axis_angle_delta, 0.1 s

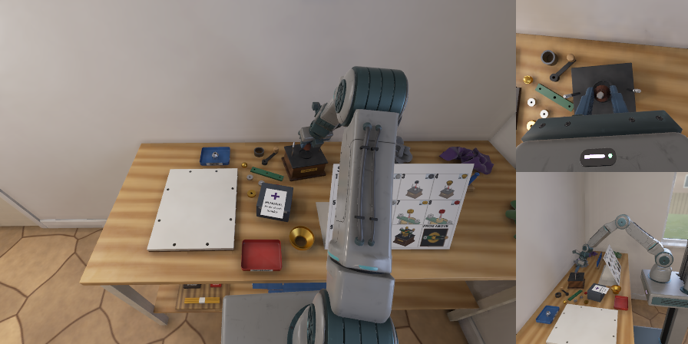R 722 -88 138, 43 8 -90, 16 -99 -1, 30. Base. Head -3 49. Camera 1 146 800, 66 -3 -75, -5 -100 0

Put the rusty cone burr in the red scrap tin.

position: 0.0 -0.1 3.8; rotation: -0.02 0.97 -0.26 0.1; gripper: 0.0
base: 0.0 0.0 0.0
